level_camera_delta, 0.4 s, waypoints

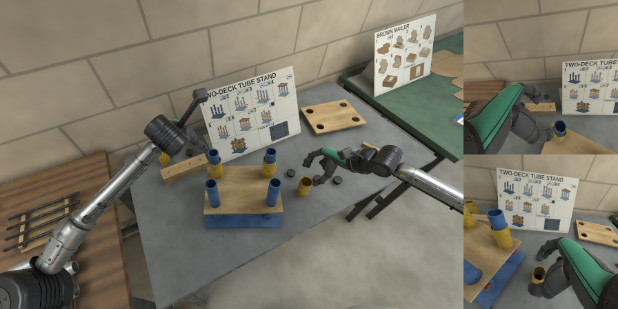R 237 612 390, -46 88 -12, -13 7 99, 62, tips 15 9 124, 24 85 126, 6 85 126, -10 41 66, -22 39 60. L -123 463 414, 37 88 30, 71 -6 -71, 62, tips 15 -8 124, 24 -85 126, 7 -85 125, -10 -40 66, -21 -39 59. Base. Camera 770, -3 79 61, 100 4 0

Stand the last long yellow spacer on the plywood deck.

R500537513500500500501t500500500i500500500m500500500r500500500l500500500 L417562555500463501500t500500500m500500500r500500500l500500500 B500500500
